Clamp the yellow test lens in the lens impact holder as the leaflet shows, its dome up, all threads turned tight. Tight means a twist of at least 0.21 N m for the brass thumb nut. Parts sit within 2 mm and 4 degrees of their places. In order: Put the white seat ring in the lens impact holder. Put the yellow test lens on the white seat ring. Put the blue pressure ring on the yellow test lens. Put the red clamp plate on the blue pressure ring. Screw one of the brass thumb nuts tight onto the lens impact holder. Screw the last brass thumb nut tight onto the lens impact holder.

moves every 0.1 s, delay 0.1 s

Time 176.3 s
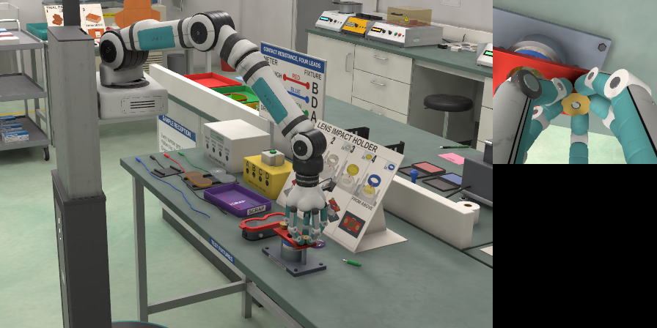C518 R542689674500600500478500402020t500482646i516491646m515511646r494517645l485493646e479564724

R499498500500510500500
R499499500500497500500t501522486i473515479m471483478r509471480
hold
hold
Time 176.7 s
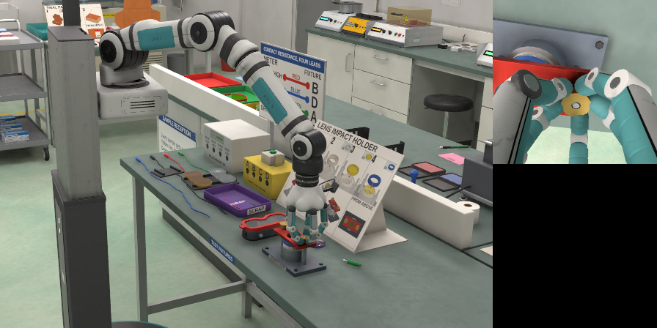C518 R542689674500600500476501403020t500482646i517492646m514512646r493516645l485492646e479564724

Rt501522486m471483477r510471479l528509479
hold
R498499501500500500500t501514492i483509489m483486487r507481489l518506489
R498499501500496500500t500502499i497502499m497498499r501496499l504501499
R498499500500493500500t500499500i500499500m500499500r499500500l500499500
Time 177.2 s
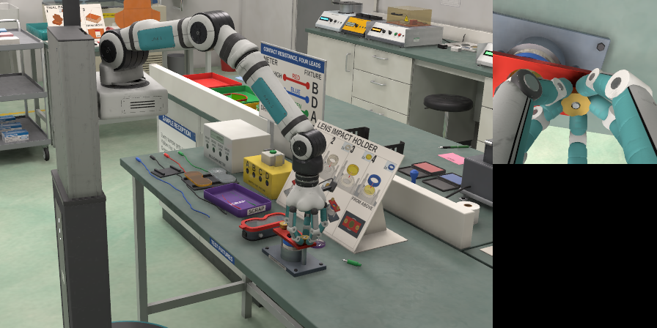C518 R542689674500600500479501402021t500482646i518492646m515513646r492517646l484492646e479564724

R499499500500492500500i500500499m500500499l500499500
R499495501t500500499i500500499m500500499r500500499l500500499
R499485501500506500500t500500499m500501499r500501499l499501499
R499472501500512500500t500496499i502499499m501503499r498503499l496500499
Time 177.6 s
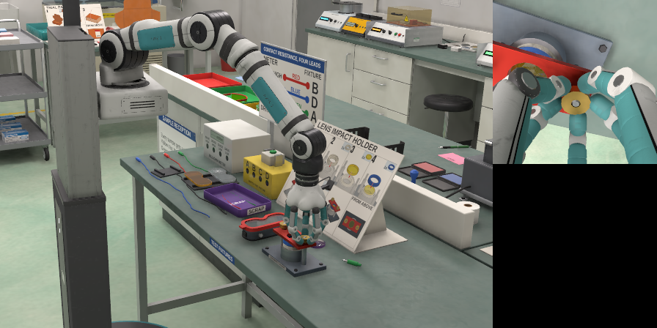C518 R542687674500600501483501402025t500480646i519492646m516514646r491518646l483491646e478562724

R498459501500508500500t500492500i507499500m502508500r494506500l490499500
R498454501t500489501i511498501m504510501r491507501l488498501
R499456500t500489501i512498501m505511501r491508501l487498501
R499465500500500500500t500489500i512497500m505511500r491509500l488498500
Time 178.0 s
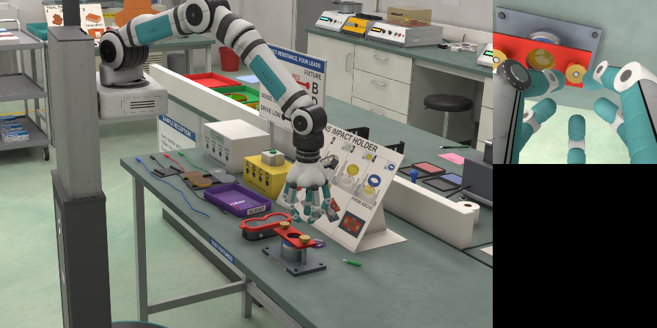C518 R542669674500600500476500403045t500469647i529490647m519523646r483525646l471490647e475551727

R499475501t500489500i511497500m506510500r492509500l489497500
R499484501t500492500i509498500m505508500r494507500l491497500
R499492500t500495500
hold
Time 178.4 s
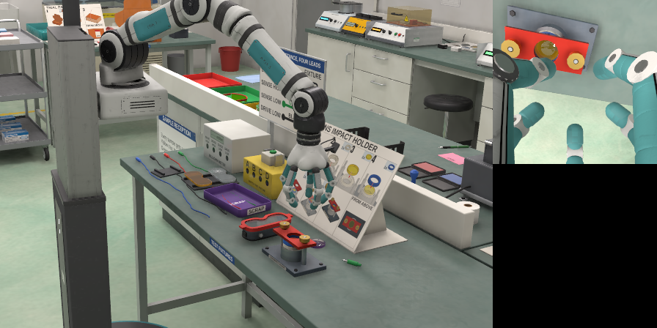C518 R542662674500600500476500403068t500458646i540487647m525534646r475534646l460487647e473546728

Rl499500500
hold
hold
hold
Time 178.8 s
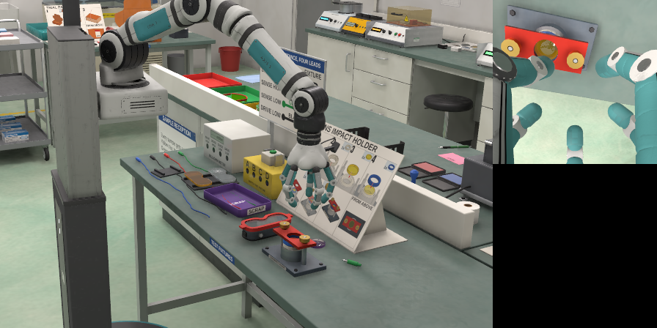C518 R542662674500600500476501403070t500457646i541487647m526534646r475535646l459487647e473546728

hold
hold
hold
hold
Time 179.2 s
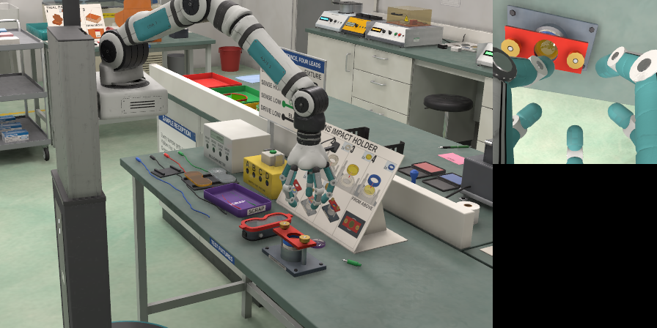C518 R542662674500600500476501403070t500457646i541487647m526534646r475535646l459487647e473546728

done
